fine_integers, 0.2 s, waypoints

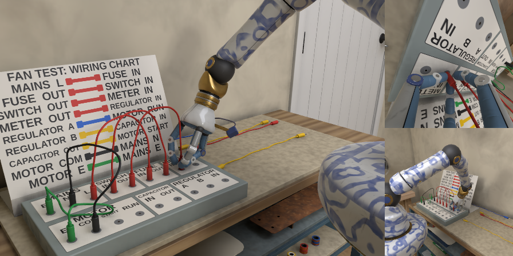R 559 148 70, -3 51 -86, 0 86 51, 14, tips 0 -11 142, 14 11 145, -12 10 145. Base. Camera -110 663 461, 73 -60 -34, -63 -77 0
55945,14765,6977,200,-30012,-8228,1427,0,-1133,14164,1371,1130,14544,-1249,1049,14499,0,0,0

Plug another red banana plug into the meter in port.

55894,14695,8149,204,-29994,-8259,1893,0,-1300,14197,1605,1272,14525,-1482,1191,14480,0,7,2
